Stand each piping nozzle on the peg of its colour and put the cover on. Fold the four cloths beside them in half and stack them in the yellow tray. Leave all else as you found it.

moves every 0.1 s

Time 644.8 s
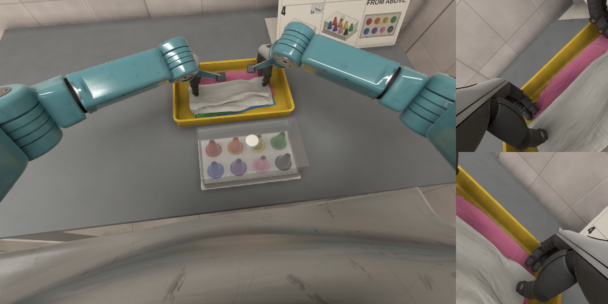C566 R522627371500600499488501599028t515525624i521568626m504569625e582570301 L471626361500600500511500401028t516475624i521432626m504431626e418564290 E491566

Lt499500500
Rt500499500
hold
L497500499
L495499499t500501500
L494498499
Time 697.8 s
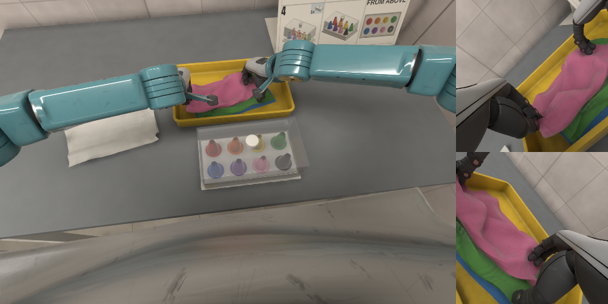C566 R514627359499600503455497589056t515511624i521582626m504582625e589557305 L467620344499600506511506401000t513457624i521451625m504456624e404564285 E491566

R503498502499497500500
R504498502499496499500
R503498501
R501498501500499500500
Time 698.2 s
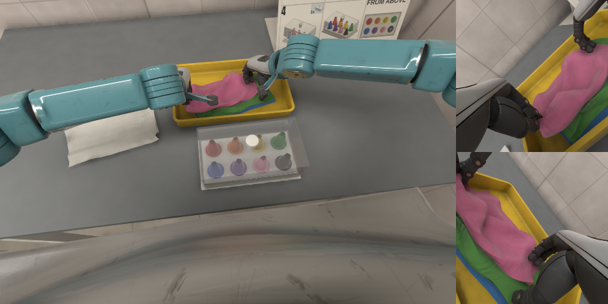C566 R515626360499600501451498587056t515511624i521582625m504582625e589556306 L467620344499600506511506401000t513457624i521451625m504456624e404564285 E491566

hold
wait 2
Rt500506500i500495500m500495500
hold
Ri500495500m500495500
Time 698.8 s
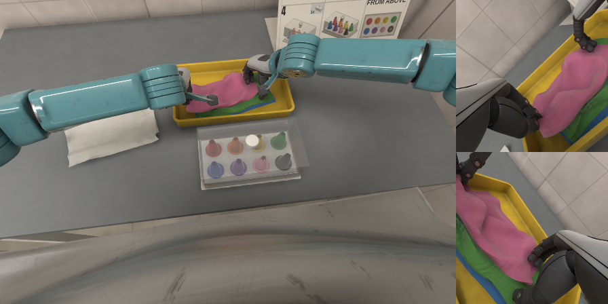C566 R515626360499600502451498587048t515515624i521579625m504578625e590556306 L467620344499600506511506401000t513457624i521451625m504456624e404564285 E491566

Rt500504500i500495500m500495500
Rt500504500i500496500m500495500
Ri500496500m500495500
Rt500503500i500496500m500495500
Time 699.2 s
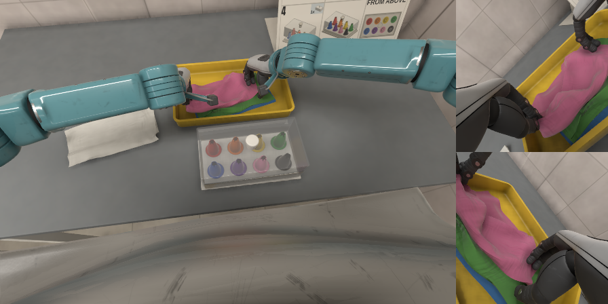C566 R515626360499600502451498587040t515519624i521574625m504573625e590556306 L467620344499600506511506401000t513457624i521451625m504456624e404564285 E491566

Rt500503500i500496500m500495500
Rt500504500i500496500m500495500
Ri500496500m500495500
Rt500504500i500496500m500495500
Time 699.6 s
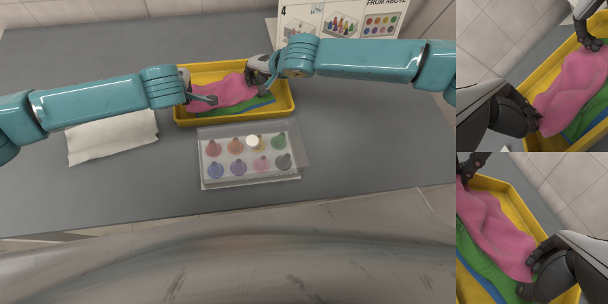C566 R515626360499600502451498587030t515523624i521569625m504567625e590556306 L467620344499600506511506401000t513457624i521451625m504456624e404564285 E491566

Rt500504500i500496500m500495500
Rt500504500i500496500m500495500
Rt500504500i500496500m500495500
Rt500504500i500496500m500495500
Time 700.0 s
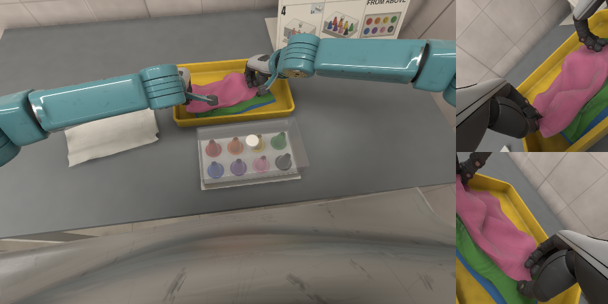C566 R515626360499600502451498587020t515527624i521564625m504561625e590556306 L467620344499600506511506401000t513457624i521451625m504456624e404564285 E491566

Rt500504500i500496500m500495500
Rt500504500i500496500m500495500
Rt500504500i500496500m500495500
Rt500504500i500496500m500495500
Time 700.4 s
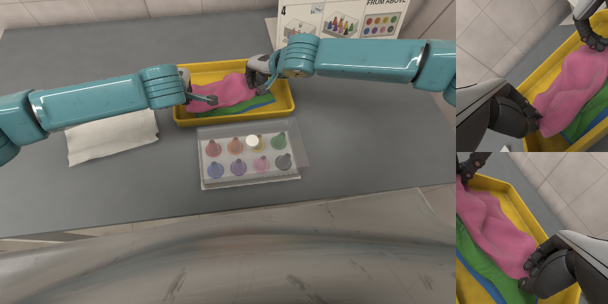C566 R515626360499600502451498587010t516532624i521559625m504555626e590556306 L467620344499600506511506401000t513457624i521451625m504456624e404564285 E491566

Rt500504500i500495500m500494500
Rt499504500i500495500m500494500
Rt499504500i500495500
Rt500505500i500495500m500497499
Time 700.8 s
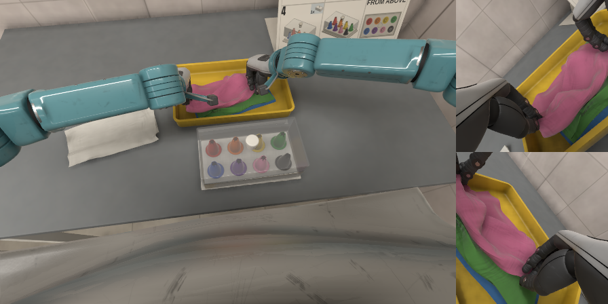C566 R515626360499600502451498587000t515536624i521554625m504548626e590556306 L467620344499600506511506401000t513457624i521451625m504456624e404564285 E491566

Rt500505500i500495499
Rt500505500i500495499
Rt500506500i500496499
Rt500507499i500496499m500499500
